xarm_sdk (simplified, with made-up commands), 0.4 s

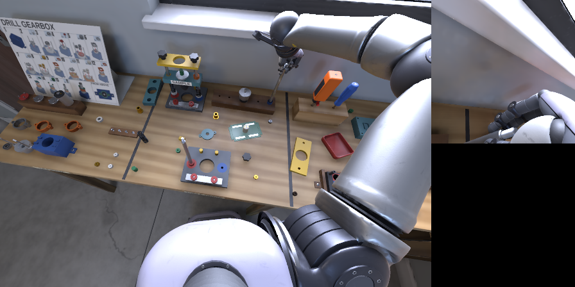R 589 -296 201, 0 0 -100, 51 -86 0, 5, tips 13 31 104, 20 48 105, 5 50 105, -8 34 55. Base. Head -6 63. Camera 114 -8 616, 45 -4 -89, -10 -99 0
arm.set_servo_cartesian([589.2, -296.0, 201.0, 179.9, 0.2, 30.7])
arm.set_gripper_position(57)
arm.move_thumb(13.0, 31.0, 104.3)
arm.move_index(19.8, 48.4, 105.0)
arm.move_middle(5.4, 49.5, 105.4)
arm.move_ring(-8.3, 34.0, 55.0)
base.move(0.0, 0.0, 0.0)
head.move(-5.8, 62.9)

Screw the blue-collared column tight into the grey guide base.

arm.set_servo_cartesian([589.4, -296.2, 217.0, 179.9, 0.2, 30.7])
arm.set_gripper_position(0)
arm.move_thumb(13.9, 40.4, 101.0)
arm.move_index(18.8, 43.4, 103.0)
arm.move_middle(5.4, 44.5, 102.4)
arm.move_ring(-8.3, 34.1, 51.4)
base.move(0.1, 0.1, 0.0)
head.move(-5.7, 62.8)
